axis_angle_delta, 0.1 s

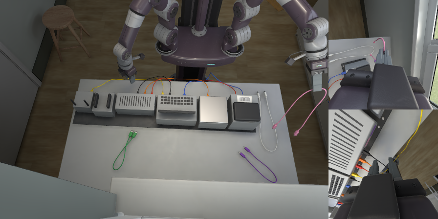R 283 -373 117, 1 0 -100, -72 -70 0, 30. L 459 413 377, 60 33 -73, 80 -25 54, 3. Base. Camera 914 -140 1139, -41 -4 -91, -5 100 -2

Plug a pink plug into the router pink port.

right position: 0.0 0.0 0.0
left position: 0.0 0.0 0.6; rotation: 0.79 -0.53 -0.31 1.6; gripper: 0.0
